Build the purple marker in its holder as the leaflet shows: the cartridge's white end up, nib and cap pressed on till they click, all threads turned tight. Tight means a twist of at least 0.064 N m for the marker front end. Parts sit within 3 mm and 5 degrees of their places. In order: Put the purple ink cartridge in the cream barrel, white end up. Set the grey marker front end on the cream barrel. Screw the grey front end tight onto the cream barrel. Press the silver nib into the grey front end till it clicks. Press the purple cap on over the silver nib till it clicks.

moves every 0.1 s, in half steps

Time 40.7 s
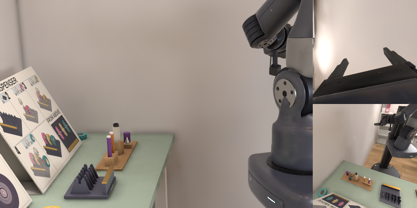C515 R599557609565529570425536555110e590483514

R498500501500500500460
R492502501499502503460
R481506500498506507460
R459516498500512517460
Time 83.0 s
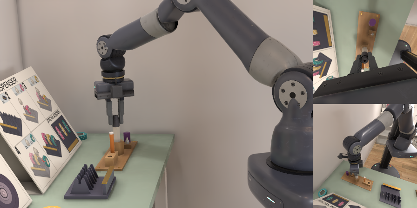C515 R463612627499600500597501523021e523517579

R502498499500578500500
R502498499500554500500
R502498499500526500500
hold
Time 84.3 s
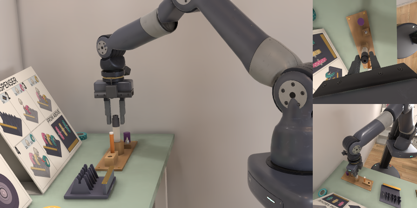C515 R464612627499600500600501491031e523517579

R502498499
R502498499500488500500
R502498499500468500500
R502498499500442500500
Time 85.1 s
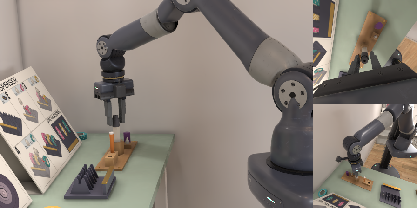C515 R464612627499600500578501562031e523517579

R502498499500430500500
R502498499500452500500
hold
R502498499500496500500
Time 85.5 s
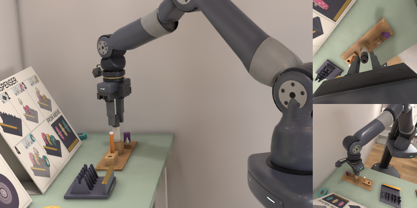C515 R464612627499600500551501586031e524517579

hold
hold
R501498497500500500468
hold
hold
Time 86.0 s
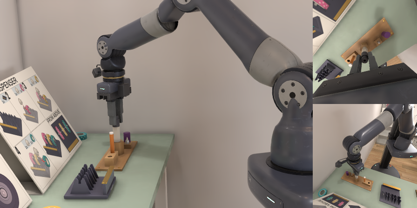C515 R464612627499600499551501586021e524517579

hold
R500500500500514500500
R500500500500536500500
R502500499500564500500
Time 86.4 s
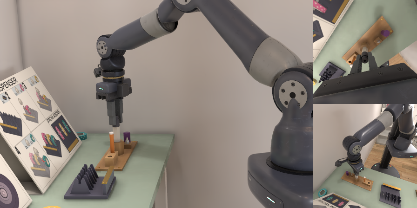C515 R463612627499600500560501580020e523517579

R502500499500588500500
R502500499500602500500
R502500499500606500500
R502500499500606500500
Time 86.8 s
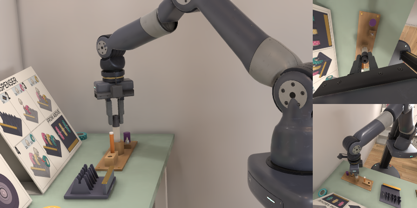C515 R463612627499600500597501523021e523517579

R502498499500606500500
R502498499500594500500
R502498499500578500500
R502498499500552500500
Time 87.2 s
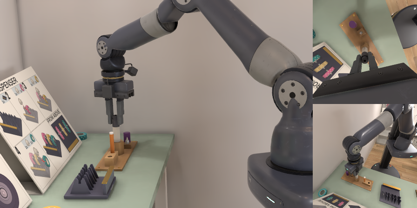C515 R463612627499600499590500456021e523517579

R504498499502524499500
hold
R502500499500502500500
hold
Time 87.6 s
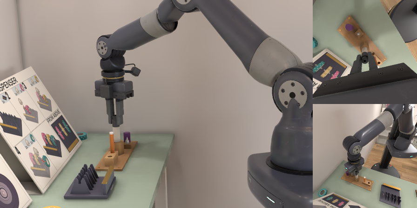C515 R463612627499600500585501447020e523517579

hold
R502498499500500500511
hold
hold
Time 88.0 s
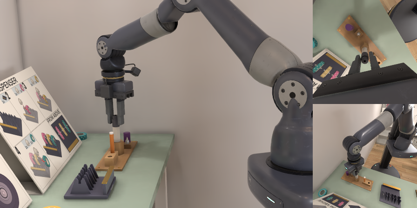C515 R464612627499600500585500447031e523517579

hold
R501498497500488500500
R501498497500464500500
R502498499500438500500
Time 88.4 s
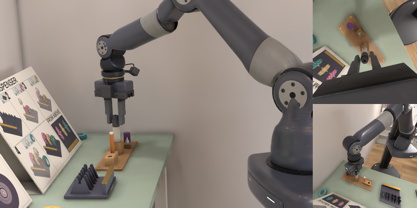C515 R464612627500600500590500457031e523517579

R502498499500414500500
R502500499500402500500
R502500499500396500500
R502498499500396500500
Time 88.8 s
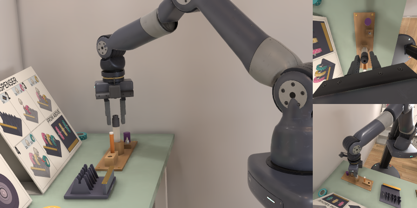C515 R464612627500600500597500526031e523517579

R502498499500398500500
R501498497500408500500
R501498497500426500500
R502498499500450500500
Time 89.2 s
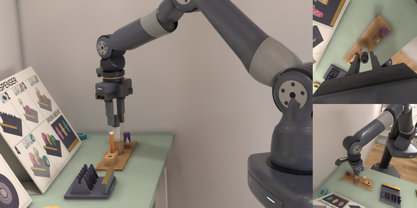C515 R464612627500600500559500580031e523517579

R502498499500476500500
hold
hold
R500478500
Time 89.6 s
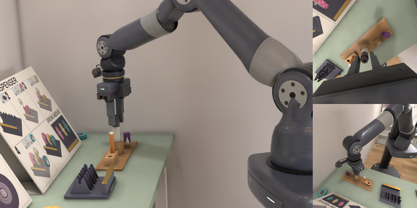C515 R464612627500600500550500586031e523517579

R502458499501500502500
R504450505502494506500
R508458512504486511500
R512474521504480518500
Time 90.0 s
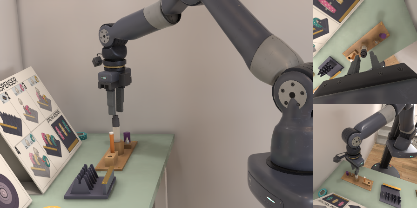C515 R464603628495600501546501589031e527512578

R515488524505474521500
R514496527507472525500
R514496527507470525500
R516500526506470523500
